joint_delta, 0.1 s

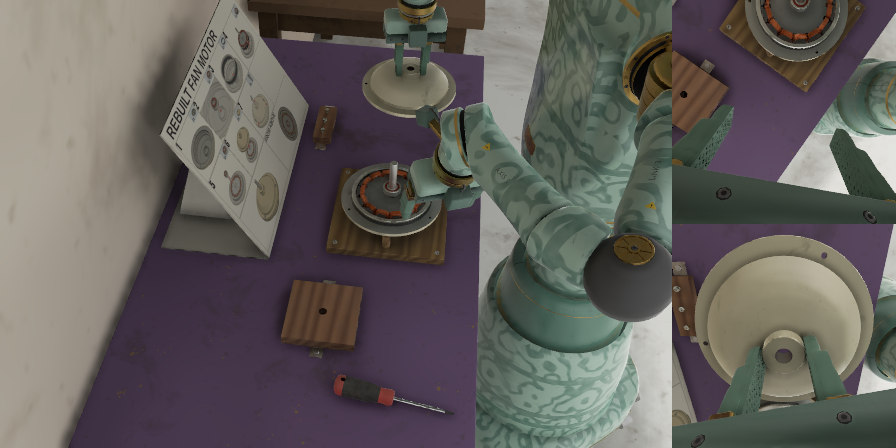R joints 53 58 -61 134 110 -122 18, 329 -236 171, 1 0 -100, -100 -4 -1, 36. L joints 91 67 -95 137 107 -77 14, 338 185 226, 7 -34 -94, -98 -21 0, 90. Torso joints 381. Base. Camera 529 1022 1090, -3 -68 -73, -100 4 0

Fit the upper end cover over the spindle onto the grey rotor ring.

R591417460485586434565464 L500501500500501500499500 B500500500
